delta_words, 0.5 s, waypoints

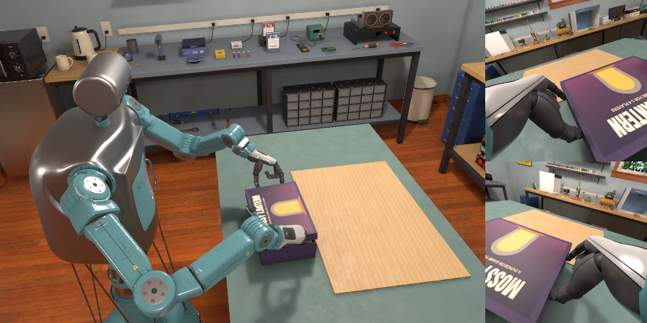R 87 853 834, -4 86 50, 99 -3 13, 47, tips 11 4 124, 13 90 125, 7 43 73. L 48 850 1108, 10 88 -47, -99 3 -15, 47, tips 12 -4 124, 13 -89 125, 7 -43 73. Base. Camera 958, -3 56 83, 100 6 0

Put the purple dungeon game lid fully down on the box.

R left 3 down 12 away 1 tipaway 1 close 1t504500500i502499500m500500501 L down 10 near 7 tipaway 0 close 1t504499500i503501501m500500500 B500500500
